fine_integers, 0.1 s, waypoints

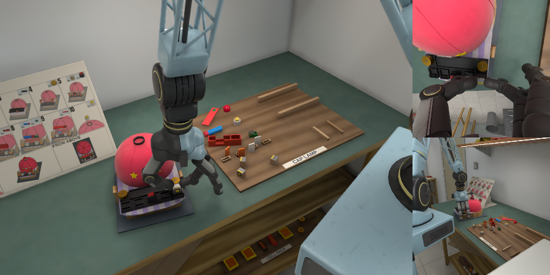R 514 186 78, 7 11 -99, -49 -86 -13, 12, tips 0 -20 158, 30 95 176, 0 15 161, -30 95 176. Camera 76 481 656, 56 -52 -64, -71 -70 -6
51376,18641,7754,-29148,7698,-547,1159,0,-1996,15841,3034,9474,17576,0,1493,16096,-3034,9468,17569

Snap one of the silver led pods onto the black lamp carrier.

51330,18611,9222,-29166,7706,-521,1411,0,-2044,15831,3034,9680,17472,0,1687,16071,-3034,9656,17476
